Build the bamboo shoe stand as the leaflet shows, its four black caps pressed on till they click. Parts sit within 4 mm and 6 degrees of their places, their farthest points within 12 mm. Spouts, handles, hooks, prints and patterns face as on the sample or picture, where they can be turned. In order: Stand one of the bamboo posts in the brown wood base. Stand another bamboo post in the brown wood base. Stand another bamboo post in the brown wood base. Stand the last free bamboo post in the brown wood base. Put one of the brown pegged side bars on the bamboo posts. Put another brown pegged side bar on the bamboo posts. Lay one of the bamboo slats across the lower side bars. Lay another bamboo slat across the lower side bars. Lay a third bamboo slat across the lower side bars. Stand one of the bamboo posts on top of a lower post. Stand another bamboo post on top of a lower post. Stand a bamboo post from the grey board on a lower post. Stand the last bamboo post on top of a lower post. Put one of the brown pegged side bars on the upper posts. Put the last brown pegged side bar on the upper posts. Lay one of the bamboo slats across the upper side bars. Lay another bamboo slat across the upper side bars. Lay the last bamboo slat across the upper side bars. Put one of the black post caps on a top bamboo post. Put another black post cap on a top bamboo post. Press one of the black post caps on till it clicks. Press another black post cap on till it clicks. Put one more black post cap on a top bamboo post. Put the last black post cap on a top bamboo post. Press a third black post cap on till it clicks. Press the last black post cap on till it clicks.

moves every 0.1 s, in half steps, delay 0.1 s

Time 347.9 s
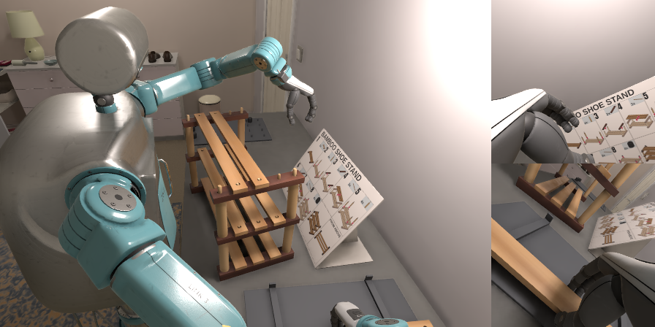C534 R558682336500600500492500600031t515524624i521570625m504571625e503608288 L543593451507599485409500459046t515484625i521423626m504422625e467571496

R499398514500508500500 L497494498
R499394522500512500500e497450470 L498492496
R498394526500514500500 L498492496
R497396525500514500500 L497490498
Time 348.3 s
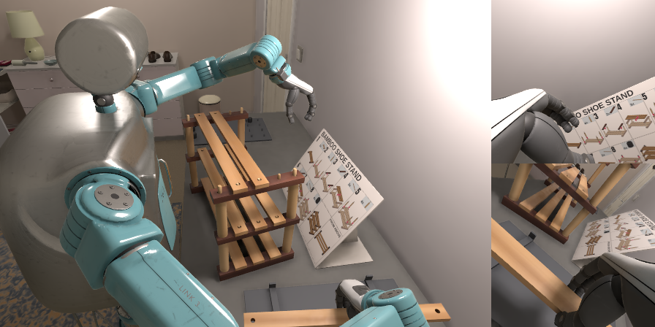C534 R558662339500600500498500600031t515524624i521570625m504571625e502599282 L542591451507599485409500459046t515484625i521423626m504422625e468571496

R497396525502514501500 L495490496
R498396526502514501500 L495490494
R498396526500512500500 L495492494
R498394526500512500500e509460501 L495492494
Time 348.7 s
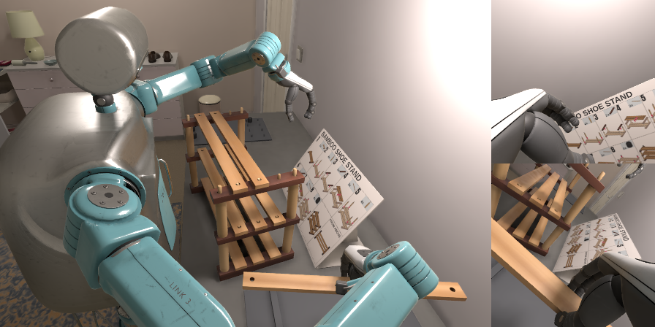C534 R558637345500600500509500600031t515524624i521570625m504571625e502590279 L542589449507599485409500459046t515484625i521423626m504422625e468569495

R498396526500514500500 L493490493
R498396526500514500500 L490490490
R497398532500514500500 L490490490
R496402544502516501500 L490492490
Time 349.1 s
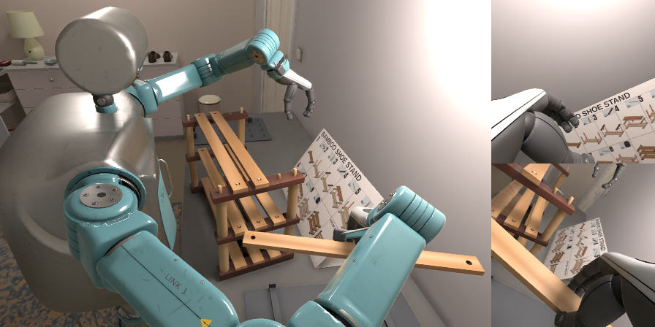C534 R557617350500600500518500598031t515524624i521570625m504571625e504583280 L540587448507599485409500459046t515484625i521423626m504422625e468568495

R495416551502522501500 L491494491
R495434555500530500500 L491494491
R495452558500534500500e517466527 L491496489
R495468561500536500500 L491496489
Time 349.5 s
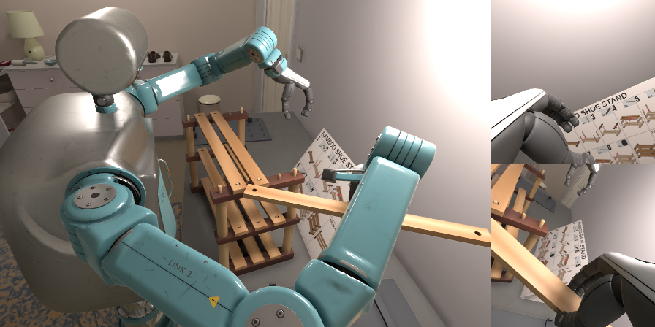C534 R556599360500600500534500594031t515524624i521570625m504571625e508577285 L538586446507599485409500459046t515484625i521423626m504422625e468567494

R494478563500538500500 L491498491
R493486564500538500500 L493500493
R494492567500536500500 L493500493
R492496569501536498500 L493498493
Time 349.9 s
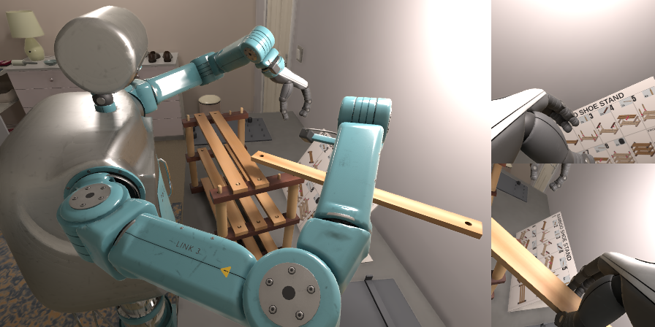C534 R555594375500600500561500579031t515524624i521570625m504571625e514570296 L536585444507599485409500459046t515484625i521423626m504422625e469567494

R494498570501538498500 L495498494
R494498570500538500500 L495500494
R494500567500536500500 L494500495
R495500565500536500500t502527491i500482495m500490497e514478569 L495500496
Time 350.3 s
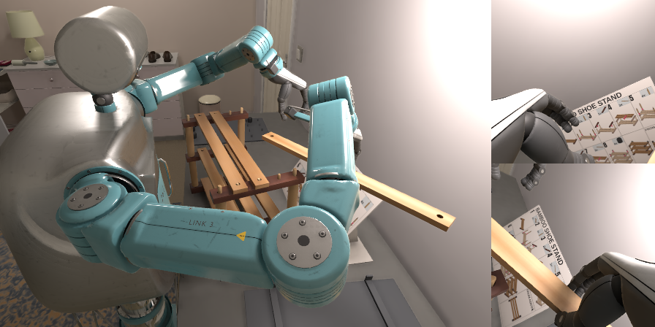C534 R554594389500600500578500563031t515524624i521570625m504571625e517568306 L535585442507599485409500459046t515484625i521423626m504422625e469567494

R493498557500532500500e509476563 L497500498
R496498544500524500500 L498500496
R498498526501514498500 L498500496
hold
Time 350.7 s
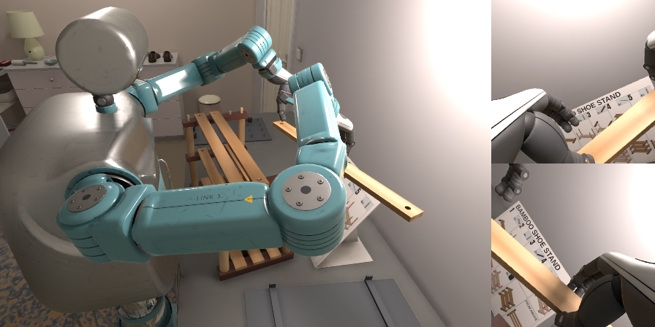C534 R552594401500600499590500543031t515524624i521570626m504571625e520563320 L534585442507599485409500459046t515484625i521423626m504422625e469567493

R499500502 L498500499
hold
hold
hold
B500501500
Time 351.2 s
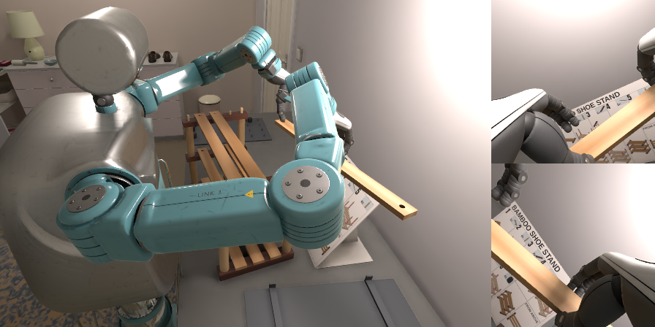C534 R552594402500600500591500541031t515524624i521570626m504571625e520563321 L534585441507599485409500459046t515484625i521423626m504422625e469567493

B497506499
R500498500 B493514497
B488525495
B483535494
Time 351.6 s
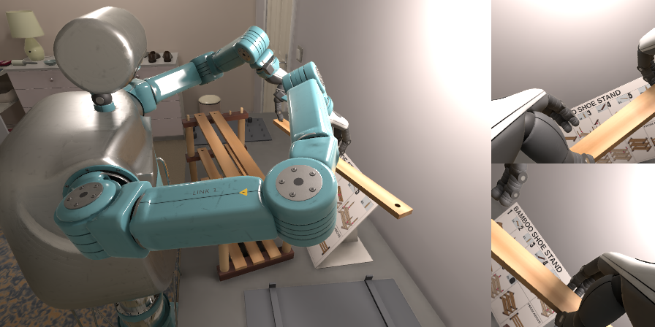C534 R550594404500600500591500541031t515524624i521570626m504571625e517563323 L532585444506599485409500459046t515484625i521423626m504422625e467567496

B479543493
B476549491
B474554490
B473556490
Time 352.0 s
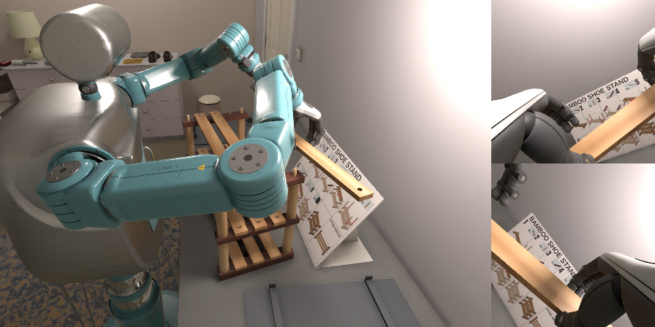C534 R535594418500600500592500539031t515524624i521570626m504571625e503563336 L518585458506599485408500462046t515484625i521423626m504422625e456567509

B473557490
B473557490
B474554490
B476549491
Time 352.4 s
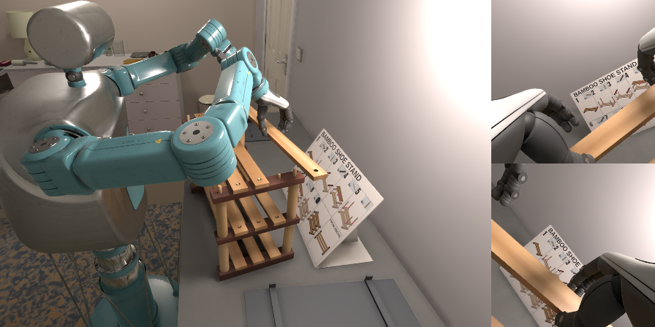C534 R518594435500600500593500536031t515524624i521570626m504571625e483563354 L502585476506599484407500464046t515484625i521423626m504422625e442567529

B479543492
B483535493
B488526495
B493516497
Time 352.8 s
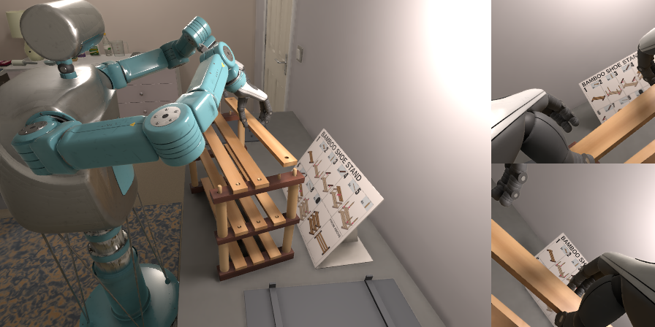C534 R505594448501600500594500533031t515524624i521570626m504571625e467563369 L491585489506599484406500467046t515484625i521423626m504422625e431567545

hold
hold
hold
hold
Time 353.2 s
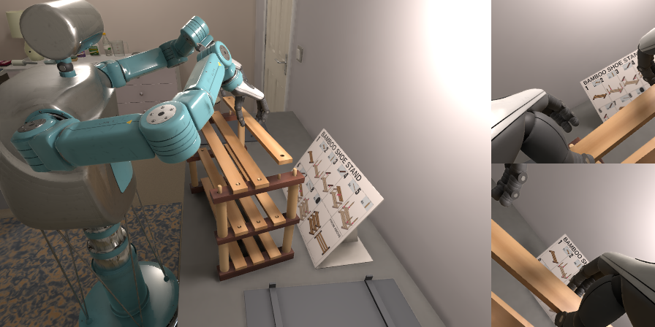C534 R504594449500600500594500533031t515524624i521570626m504571625e464563372 L490585490505599484406500467046t515484625i521423626m504422625e429567548

hold
hold
hold
R500504500 L501506498
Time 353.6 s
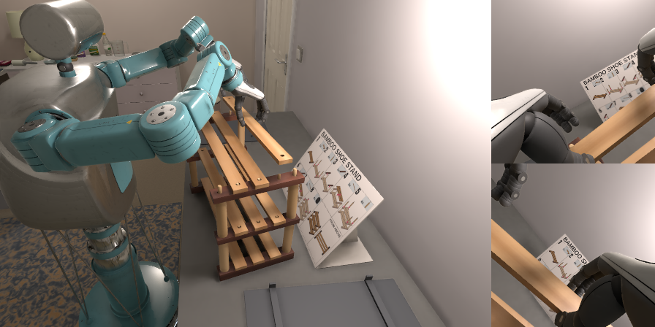C534 R504594450500600500594500533031t515524624i521570626m504571625e464563372 L490585491505599484406500467046t515484625i521423626m504422625e429567548

R500510500 L504514498
R500518500500502500500 L504528498
R500520500 L504540498
R500520500 L503548500
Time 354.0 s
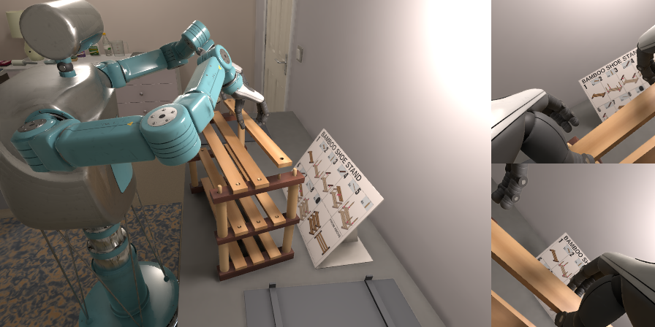C534 R504597450500600500595500532031t515524624i521570626m504571625e465564372 L490589490505599484406500467046t515484625i521423626m504422625e429569548

R500518500 L500550500
R500514500 L500546500
R500510500 L500540500
R500506500 L500526500
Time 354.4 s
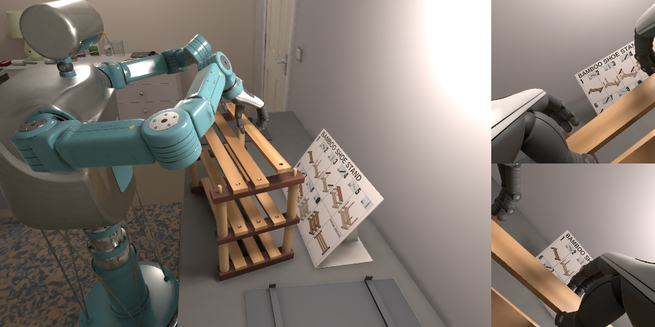C534 R504600450501600500595500532031t515524624i521570626m504571625e465567371 L490599490505599484406500467046t515484625i521423626m504422625e429574550

hold
hold
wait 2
Lt500496500i500504500m500503500
Lt500494500i500507500m500505500
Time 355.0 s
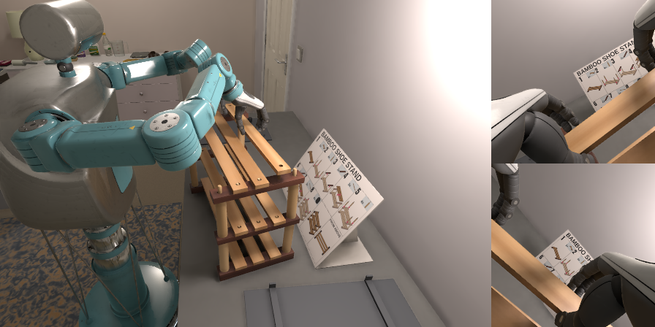C534 R504601450500600500595500532031t515524624i521570626m504571625e465567371 L490602490505599484406500467046t515484625i521423626m504422625e429576550

Lm500505500
Lt500495500i500507500m500505500
Lt500499500i500507500m500505500
Li500502500m500505500
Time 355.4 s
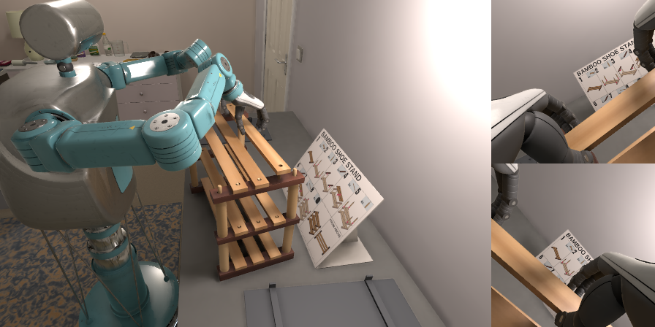C534 R504601450500600500595500532031t515524624i521570626m504571625e465567371 L490602490505599484406500467036t515479625i521429626m504427625e429576550

Lt500500499i500501499m500505500
Lm500502500
Lt500487498i500511498m500503499
Lt501476495i499517496m500505498
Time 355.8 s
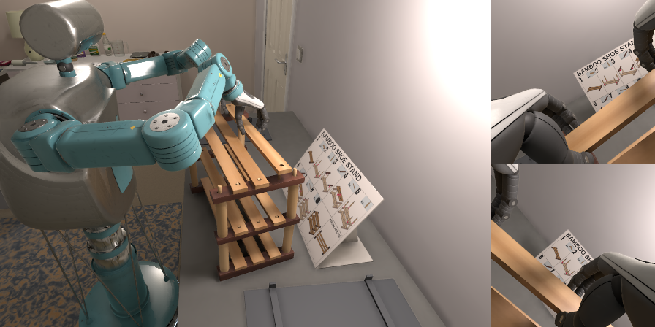C534 R504601450500600500595500532031t514524624i521570626m504571625e465567371 L490601490505599484406500467035t515481624i521431626m504431626e429576550

Lt502469491i499521493m500508496
Li499521493m500509496
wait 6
R500502500t504530490i499480494m500489496 L500502500t503468489i499523492m501510496
R499506502i499479493m500488496 L500506500500502500500t503467489m501510497
R499510502502502501500t504531489 L499508502
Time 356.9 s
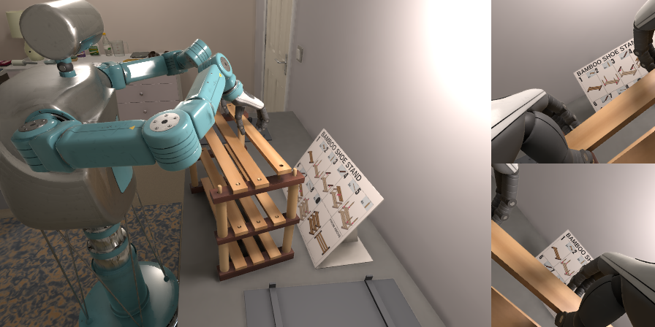C534 R504601450500600500595500532031t515524624i521570626m504571625e465567371 L491602490505599484406500467031t515478624i521433626m504432625e429576550

R499510502 L500508503
R500510500 L500508500
R500510500 L501510498
R500510500 L500510500
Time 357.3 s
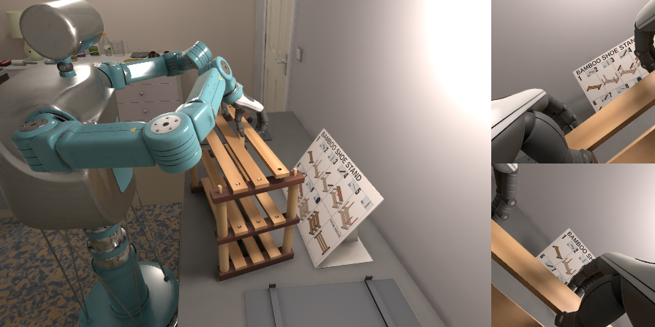C534 R504603450500600501595500531031t515524624i521570625m504571625e465569371 L491603490505599484405500467031t515478624i522433626m505432625e428577551

R500508500 L500510500
R500510500 L498510499
R500510500 L500510497
R501510498 L500510497
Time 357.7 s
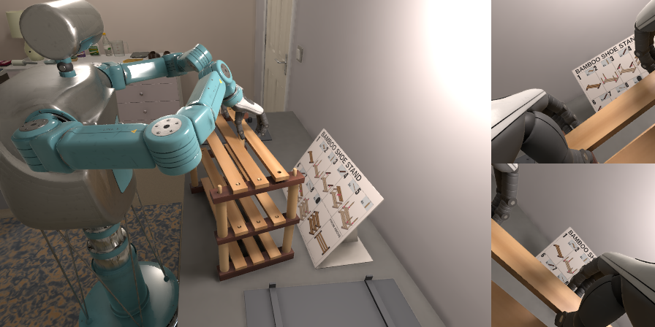C534 R504605450500600500595500531031t515524624i521570625m504570625e465570371 L491605490505599484405500467031t515478624i522433626m505432625e428579551

R500510497 L501510498
R500510497 L501508498
R500510500 L501506498
R500512500 L501506498
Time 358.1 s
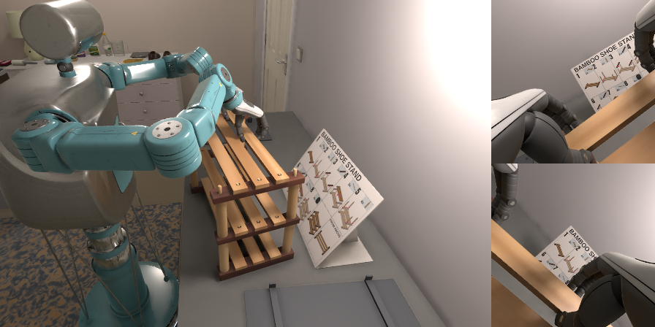C534 R504607450500600501595500532031t515524624i521570625m504571625e465571370 L491607490505599484405500468031t515478624i522433626m505432625e428580551

R498514499 L501508498
R498516499
L500508500
hold
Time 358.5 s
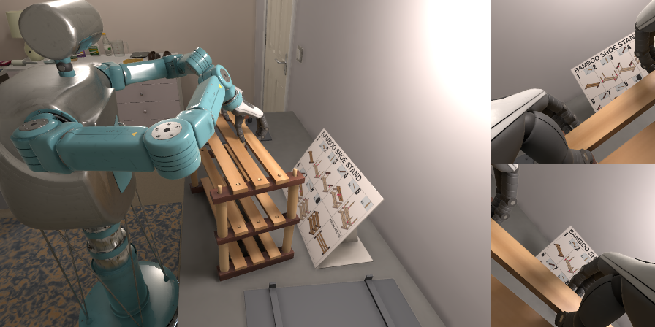C534 R504608450501600501595499531031t515524624i521570625m504571625e465571370 L491608490506599484405501467031t515478624i522433626m505432625e428580551

L501508498
Rt504528491i499482495m500490497 Lt503470491i498521493m500509497
R500512500t502513497i500492498m500495499 L501506498t501486497i499510497m500504498
R500506500t500499500i500501500m501500500 L500504500t500501500i501500500m500499500
R502504501t500499500m500501500 L502502501t500501500i501499500
R502502501t500499500i500502500m500502500 L502500501t500502500i500498500m500498500
R500500500t500499500i500502500m500502500 Lt500501500i500498500m500498500
